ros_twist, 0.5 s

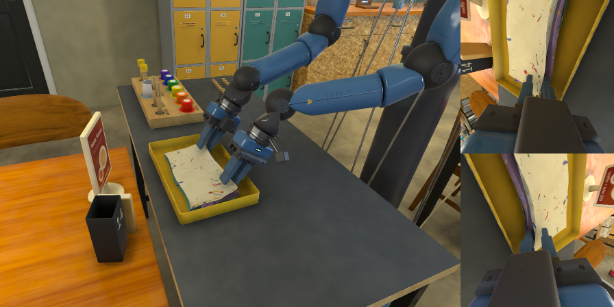R 556 -132 37, 54 0 -84, 84 0 54, 20. L 554 42 38, 55 0 -84, -84 -1 -55, 20. Base. Camera 821 586 509, -37 -75 -54, -91 41 5

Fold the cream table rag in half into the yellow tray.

right_twist: {linear: {x: -0.034, y: 0.000, z: 0.050}, angular: {x: 0.00, y: 0.00, z: 0.00}}
right_gripper: {position: 0.020}
left_twist: {linear: {x: -0.032, y: 0.000, z: 0.049}, angular: {x: 0.00, y: 0.00, z: 0.00}}
left_gripper: {position: 0.020}
cmd_vel: {linear: {x: 0.000, y: 0.000}, angular: {z: 0.000}}
